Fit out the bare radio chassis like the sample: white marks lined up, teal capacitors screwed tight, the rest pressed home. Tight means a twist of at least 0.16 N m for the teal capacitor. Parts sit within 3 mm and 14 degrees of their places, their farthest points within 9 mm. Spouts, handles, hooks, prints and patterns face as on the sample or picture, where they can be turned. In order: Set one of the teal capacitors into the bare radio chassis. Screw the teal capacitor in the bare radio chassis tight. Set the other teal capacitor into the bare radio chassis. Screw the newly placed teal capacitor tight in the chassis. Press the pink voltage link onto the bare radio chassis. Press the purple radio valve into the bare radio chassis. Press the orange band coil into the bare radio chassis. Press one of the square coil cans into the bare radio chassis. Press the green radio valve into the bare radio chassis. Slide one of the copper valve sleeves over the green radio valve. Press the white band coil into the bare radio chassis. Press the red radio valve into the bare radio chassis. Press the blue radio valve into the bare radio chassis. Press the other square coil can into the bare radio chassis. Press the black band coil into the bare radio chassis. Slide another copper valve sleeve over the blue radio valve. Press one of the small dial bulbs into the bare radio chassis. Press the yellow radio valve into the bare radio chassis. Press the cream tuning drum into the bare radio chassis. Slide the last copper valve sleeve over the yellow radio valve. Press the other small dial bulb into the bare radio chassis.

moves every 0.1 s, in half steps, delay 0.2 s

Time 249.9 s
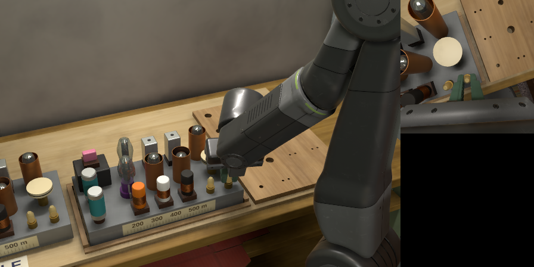C536 R516674449495594535599500513012e553546386

R500530500
R497500501500500500500
R500502500498500499500
hold
hold
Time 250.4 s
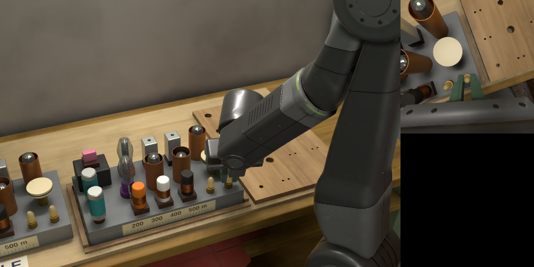C536 R516674449495594535599500513012e553546385

hold
hold
R500500500
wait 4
R500500500500500500511
hold
hold
hold
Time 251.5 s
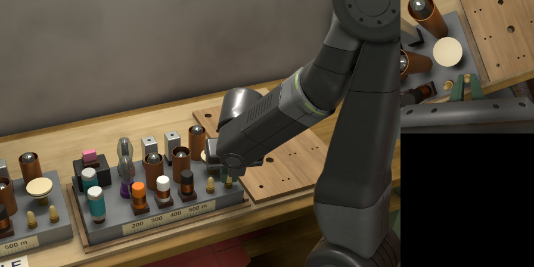C536 R516674449495594535599500513012e553546385

hold
hold
R500488500
R500470500498500499500
R496446501492496498500
R487422500484488497500
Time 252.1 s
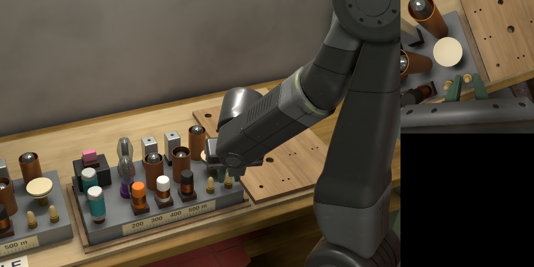C536 R516673449495594535599500513023e554546385

R473412498476482495540
R461416498473480494540
R450424499471478493540
R439430500473478492540
R442440499478482491540
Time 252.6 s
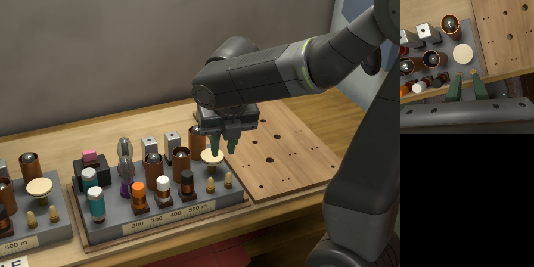C536 R511653449495598519597500524023e562545378

R453454498483488493536
R469468499490494497500
hold
R498498499498500499500
hold
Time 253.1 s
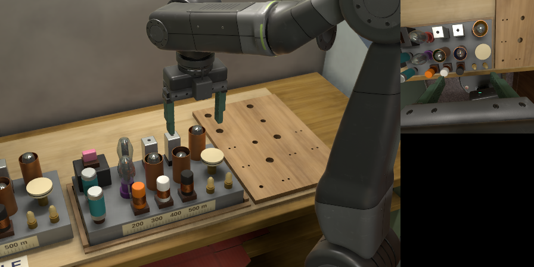C536 R497639449500600501593500538090e555546384

hold
hold
hold
hold
hold
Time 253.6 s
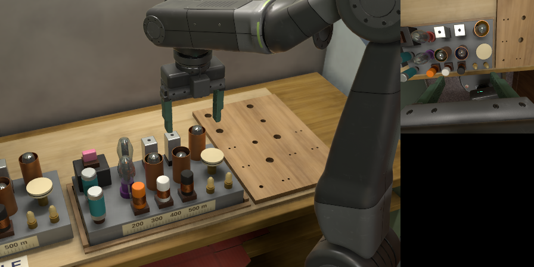C536 R497639449500600500592500538090e554546385

hold
hold
hold
hold
hold
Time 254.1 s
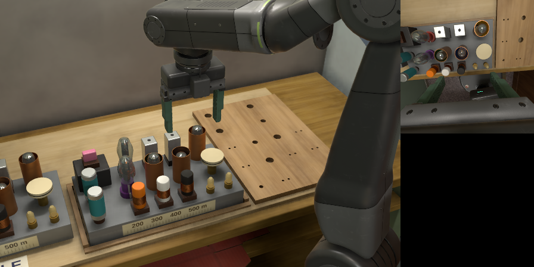C536 R497639449500600500593500538090e554546385

done
